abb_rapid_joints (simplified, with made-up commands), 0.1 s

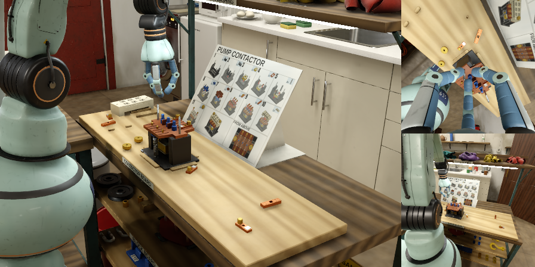R joints -20 3 126 -9 41 94, 343 107 195, 7 -4 -100, 38 -92 6, 18, tips 0 -17 147, 14 8 146, -15 9 147. Torso joints 282. Base. Camera -238 -1069 589, 48 79 -37, 86 -52 0
MoveAbsJ [-19.7,3.2,126.2,-9.2,41.1,93.6], v10, fine, tool0;
g_MoveTo 17.7;
Set_thumb [0.0,-17.1,146.9];
Set_index [14.2,8.1,146.3];
Set_middle [-14.8,8.8,147.0];
Set_torso [282.5];
Set_base [0.0,0.0,0.0];

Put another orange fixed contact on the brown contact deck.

MoveAbsJ [-23.1,4.8,126.6,-11.4,39.6,120.9], v150, fine, tool0;
Set_thumb [0.0,-16.9,146.4];
Set_index [14.4,8.1,146.3];
Set_middle [-14.7,8.8,147.0];
